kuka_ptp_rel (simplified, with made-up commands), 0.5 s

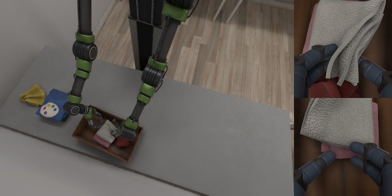R joints -4 32 39 25 -88 -19, 638 -62 847, 36 53 -77, 90 0 43, 20, tips 0 -20 145, 12 18 146, -12 18 146. L joints -4 31 40 25 -88 -18, 638 64 848, 37 -53 -76, -90 0 -43, 16, tips 0 17 145, 12 -15 147, -12 -15 147. Torso joints 757. Base. Camera 651 310 1835, -31 -13 -94, -39 92 1

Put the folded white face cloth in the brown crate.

R: PTP_REL {A1 1.14, A2 -1.64, A3 4.40, A4 -0.54, A5 -3.41, A6 0.45}
R: GRIP(22.3)
L: PTP_REL {A1 1.00, A2 -1.29, A3 3.76, A4 -0.22, A5 -3.52, A6 0.57}
L: GRIP(14.3)
